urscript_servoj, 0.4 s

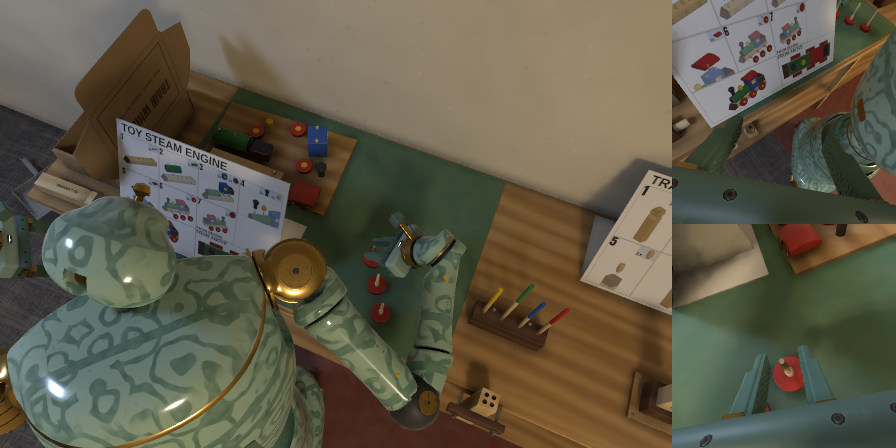R joints -52 16 69 127 -105 94 -99, 181 -452 64, 58 40 -71, 57 -82 0, 30. L joints 77 69 -57 134 -86 76 -56, 369 143 218, -5 -71 -70, -100 7 0, 84. Torso joints 243. Base. Camera -233 -185 1131, 42 -18 -89, -40 -91 -1
servoj([-0.9008, 0.2712, 1.2023, 2.2143, -1.8305, 1.6473, -1.7355]) # right
rq_move(185) # right
servoj([1.3478, 1.2116, -0.9891, 2.3373, -1.5035, 1.3275, -0.9841]) # left
rq_move(60) # left
set_torso([0.243])
set_base([0.000, 0.000, 0.0000])

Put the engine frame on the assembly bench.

servoj([-0.9201, 0.3042, 1.2789, 2.2485, -1.7912, 1.6798, -1.6840]) # right
servoj([1.3480, 1.2104, -0.9897, 2.3361, -1.5042, 1.3280, -0.9843]) # left
